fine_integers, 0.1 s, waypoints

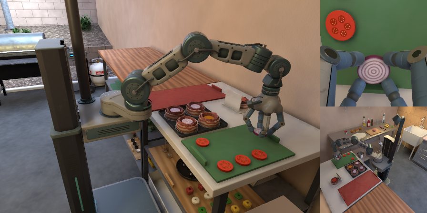R 560 -397 74, 1 -1 -100, 65 76 0, 46, tips 0 -33 157, 33 0 157, 0 33 157, -33 0 157. Base. Camera -99 -903 527, 35 83 -44, 92 -39 1
55986,-39653,7442,10834,29371,-71,4625,0,-3260,15688,3312,0,15699,0,3265,15736,-3283,0,15682,0,0,0

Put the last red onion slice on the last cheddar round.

53299,-32266,7491,10695,29500,-5,3271,0,-2757,15516,2408,0,15409,0,2374,15442,-2471,0,15401,1,1,-2
